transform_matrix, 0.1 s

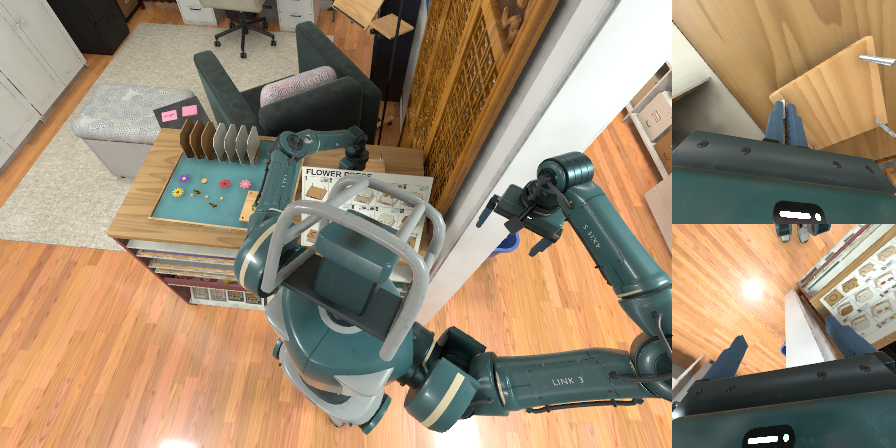R 373 -187 1321, 0 0 -100, 0 100 0, 110. L 582 335 934, 0 -1 -100, 98 -18 0, 5. Base. Camera -140 -88 1952, 43 30 -85, 58 -81 1
right matrix: -1.000 0.000 0.000 0.373 0.000 1.000 0.001 -0.187 0.000 0.001 -1.000 1.321; gripper: 0.110
left matrix: 0.184 0.983 0.003 0.582 0.983 -0.184 -0.008 0.335 -0.007 0.005 -1.000 0.934; gripper: 0.005
base: 0.000 0.000 0.000

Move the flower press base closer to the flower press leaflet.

left matrix: 0.184 0.983 0.010 0.582 0.983 -0.184 -0.010 0.335 -0.008 0.012 -1.000 0.935; gripper: 0.000
base: -0.018 0.032 0.000
